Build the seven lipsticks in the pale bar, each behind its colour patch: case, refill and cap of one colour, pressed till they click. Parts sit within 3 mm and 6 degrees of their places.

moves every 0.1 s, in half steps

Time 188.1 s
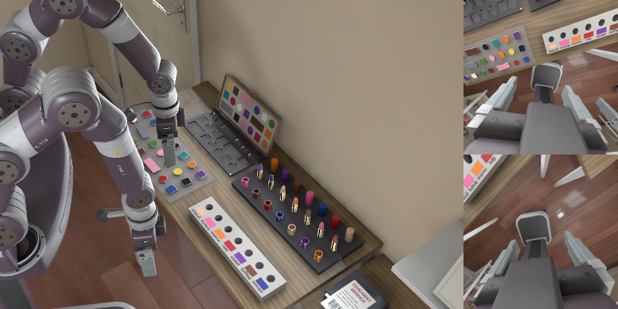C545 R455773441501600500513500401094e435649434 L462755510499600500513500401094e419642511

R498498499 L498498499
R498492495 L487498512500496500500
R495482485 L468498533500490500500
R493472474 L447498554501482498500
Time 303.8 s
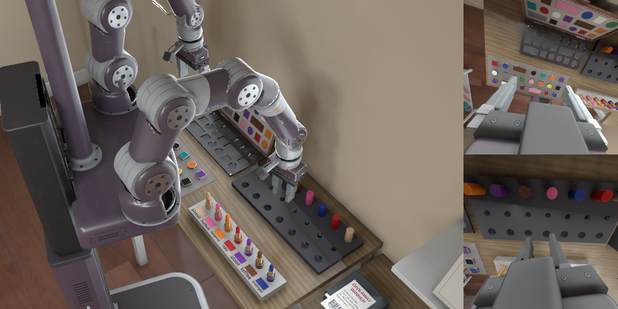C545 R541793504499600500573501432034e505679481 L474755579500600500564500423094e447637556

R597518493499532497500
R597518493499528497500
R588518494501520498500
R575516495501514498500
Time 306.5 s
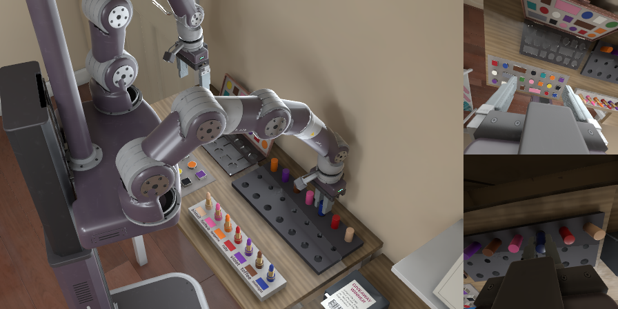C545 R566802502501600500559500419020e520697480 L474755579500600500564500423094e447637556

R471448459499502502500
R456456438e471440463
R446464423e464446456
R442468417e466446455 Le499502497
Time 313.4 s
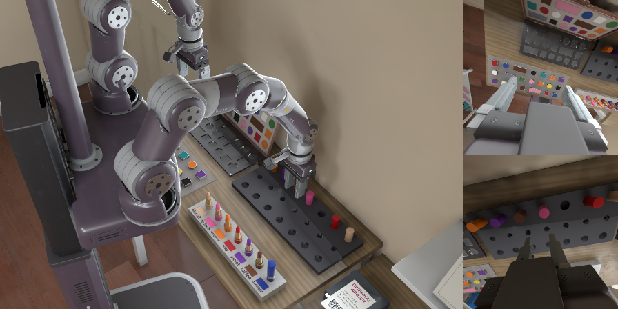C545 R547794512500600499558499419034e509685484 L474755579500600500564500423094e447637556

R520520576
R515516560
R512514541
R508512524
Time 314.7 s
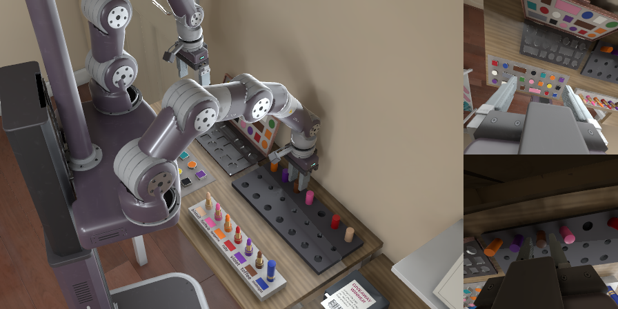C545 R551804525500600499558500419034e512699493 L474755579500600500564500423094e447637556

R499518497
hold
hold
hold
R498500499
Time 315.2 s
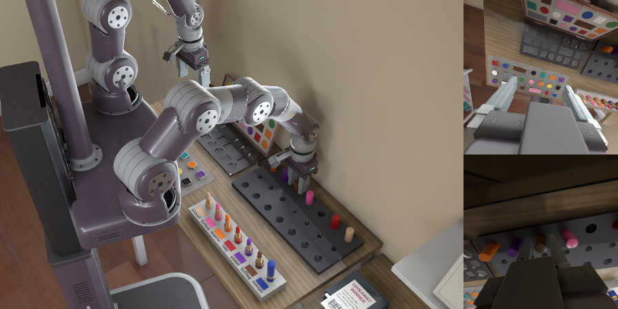C545 R551806525500600500558500419034e512701493 L474755579500600500564500423094e447637556

R498500499500500500466
hold
hold
hold
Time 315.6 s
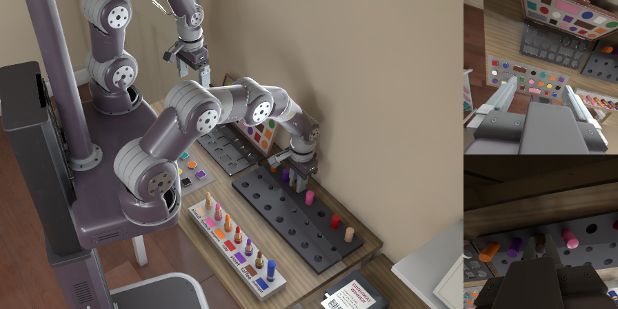C545 R551807525500600500558500419020e512701494 L474755579500600500564500423094e447637556

R499488497
R499474497
R494460487
R485456466
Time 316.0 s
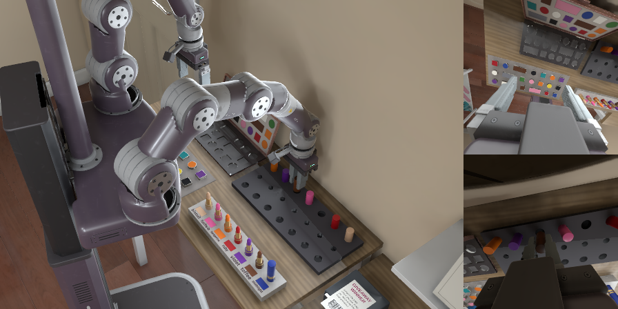C545 R550801523500600500558500419020e511697493 L474755579500600500564500423094e447637556

R474458440
R465462418
R460466405
R457470402
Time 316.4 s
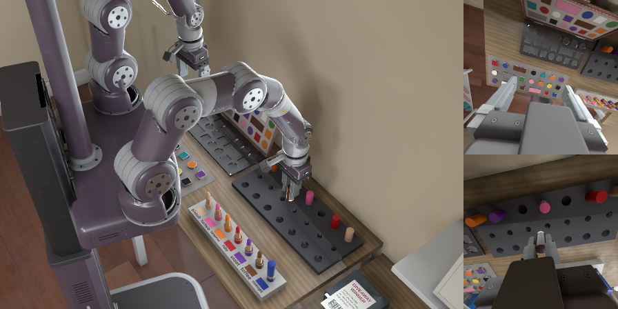C545 R543794506501600500558500419020e507683484 L474755579500600500564500423094e447637556

R455472401
R456474399
R456474399499502502500e472458440
R456474399e467464440
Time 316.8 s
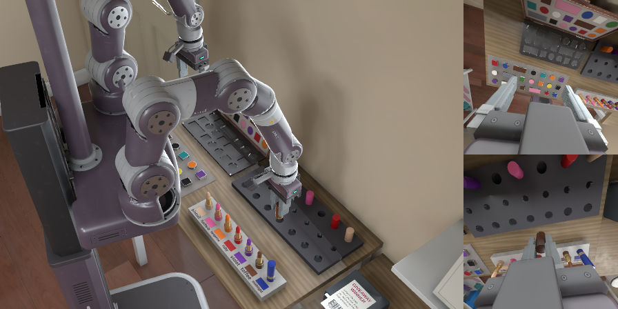C545 R534788486500600501558501418020e502673471 L474755579500600500564500423094e447637556

R456476399
R456478399
R459482407
R465486420e485474460 Le500502500
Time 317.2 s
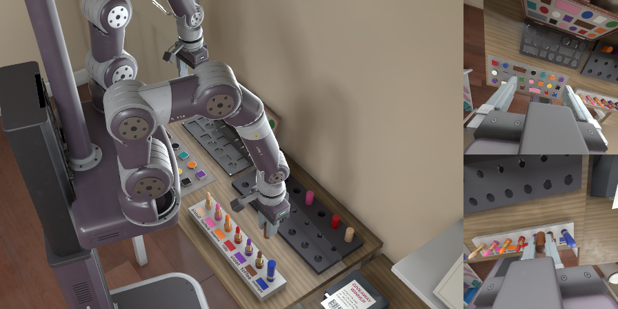C545 R525784466500600501557501418020e495666459 L474755579500600500564500423094e447637557

R472492435e495482468
R479500453e504488478 Le497500497
R487502472e507496488
R494502487e504500495
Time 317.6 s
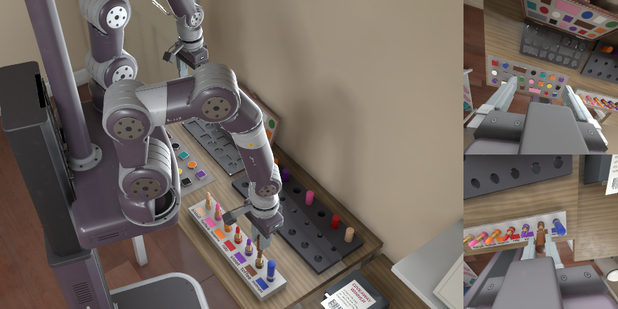C545 R521784458500600500558500418020e495663454 L474755579500600500564500423094e447637556

Re501500498
hold
hold
R498508499
R496518500
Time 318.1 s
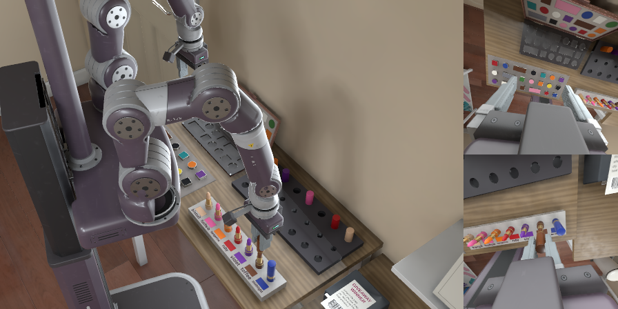C545 R521785457500600500558500418020e495663454 L474755579500600500564500423094e447637556

R496526500
R496528499
R498522499
R500514500
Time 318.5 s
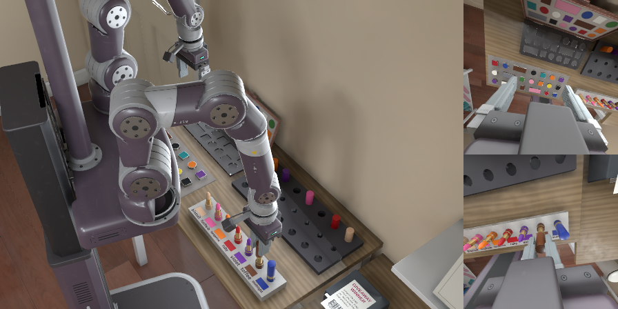C545 R521790457500600500557500418020e498668455 L474755579500600500564500423094e447637556

R498510499
R498508499
R498504499
hold
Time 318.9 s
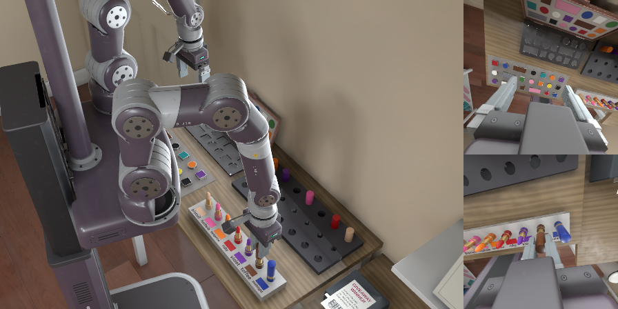C545 R521792458500600500558500418020e500669455 L474755579500600500564500423094e447637556

hold
R498514499
R500528500
R498534499
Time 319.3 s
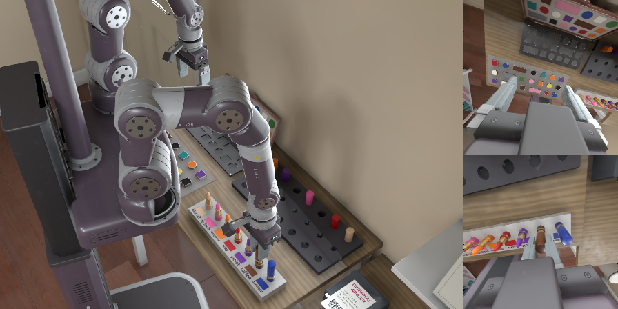C545 R521795458500600500558500418020e501672455 L474755579500600500564500423094e447637556

R498532499
R498522499
R496518499
R496504499
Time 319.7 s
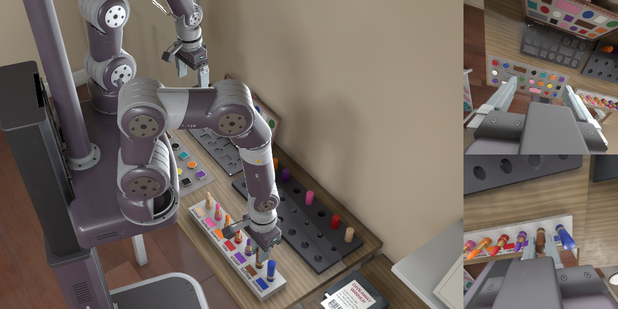C545 R521797458501600500558499418020e503674455 L473755579500600500564500423094e447637557

R496490499
R496486499
hold
hold
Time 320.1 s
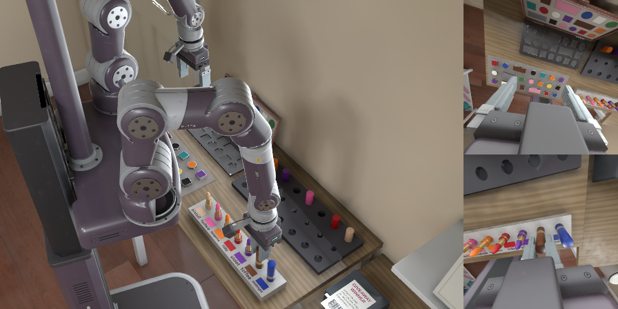C545 R521796458500600500558500418020e501672455 L474755579500600500564500423094e447637556

hold
R498504499
R498508499
R496506499
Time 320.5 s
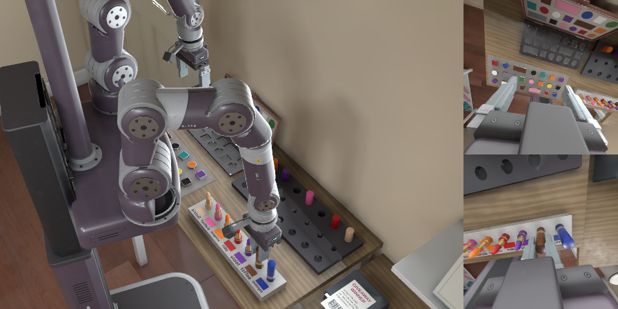C545 R521797458500600500558500418020e502673455 L474755579500600500564500423094e447637556

hold
hold
R496500499500500500514
hold
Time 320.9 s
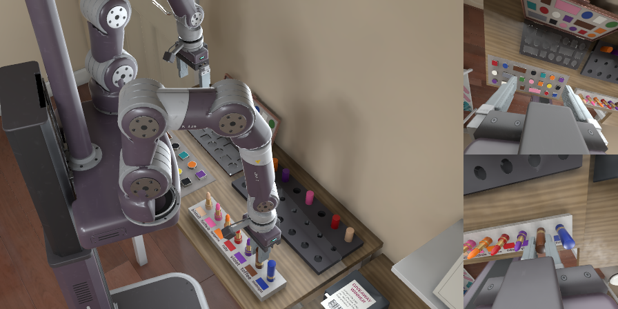C545 R521797458501600500558500418020e502673455 L474755579500600500564500423094e447637556

R498498499
hold
hold
hold
R498498499
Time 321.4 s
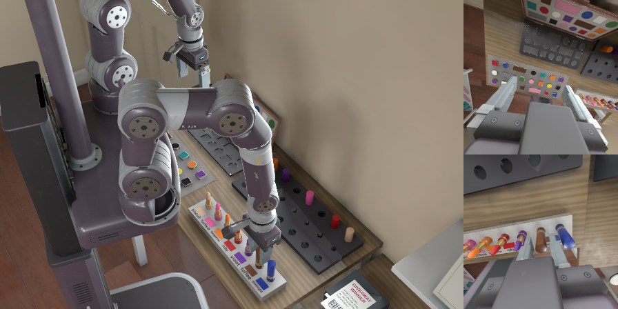C545 R521797458500600500558500418034e502673455 L474755579500600500564500423094e447637556

hold
R498496499
R499474502
R502450507
R506434524
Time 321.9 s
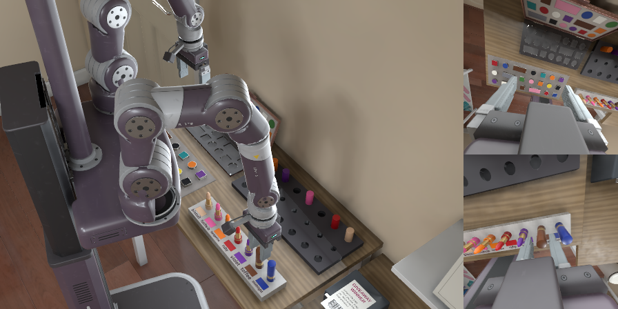C545 R521792458500600500558500418034e499669455 L474755579500600500564500423094e447637556

R511432543
R519450567
R524474589
R526496598
